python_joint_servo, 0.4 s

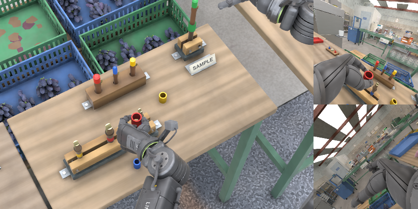R joints 41 65 -39 141 3 -62 157, 520 -187 451, 73 68 -5, 68 -73 1, 81, tips 13 -10 103, 18 89 104, 3 90 105, -11 90 102, -24 88 86. L joints 42 43 -69 117 -2 -58 135, 541 61 189, 43 -69 -57, -85 -53 0, 11, tips 12 -22 105, 13 -54 105, 5 -38 53, -9 -36 47, -18 -35 42. Torso joints 800. Camera 149 473 1238, 31 -39 -87, -76 -65 2
right.servo_j([0.711, 1.132, -0.675, 2.464, 0.059, -1.083, 2.741])
right.gripper.move(0.081)
right.move_thumb(0.013, -0.010, 0.103)
right.move_index(0.018, 0.089, 0.104)
right.move_middle(0.003, 0.090, 0.105)
right.move_ring(-0.011, 0.090, 0.102)
right.move_little(-0.024, 0.088, 0.086)
left.servo_j([0.739, 0.745, -1.211, 2.042, -0.031, -1.010, 2.357])
left.gripper.move(0.011)
left.move_thumb(0.012, -0.022, 0.105)
left.move_index(0.013, -0.054, 0.105)
left.move_middle(0.005, -0.038, 0.053)
left.move_ring(-0.009, -0.036, 0.047)
left.move_little(-0.018, -0.035, 0.042)
torso.move(0.800)

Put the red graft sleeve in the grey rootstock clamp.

right.servo_j([0.710, 1.132, -0.675, 2.465, 0.058, -1.083, 2.741])
left.servo_j([0.733, 0.798, -1.178, 1.850, -0.030, -0.842, 2.405])
left.gripper.move(0.000)
left.move_thumb(0.013, -0.035, 0.101)
left.move_index(0.015, -0.040, 0.101)
left.move_ring(-0.009, -0.036, 0.046)
